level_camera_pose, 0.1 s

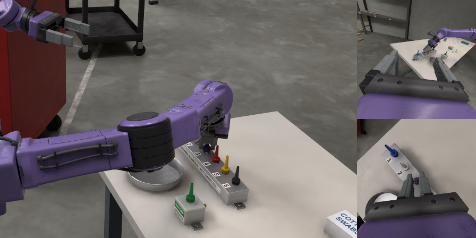R 135 757 1312, 6 85 52, 99 -1 -10, 19. L -230 577 1538, 95 10 -29, -29 0 -96, 94. Camera 819, 4 47 88, 100 -8 0
R534689578506585552599499490019 L443644634595510471471500404094

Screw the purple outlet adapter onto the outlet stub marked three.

R534689578526585545587499450000 L443644635
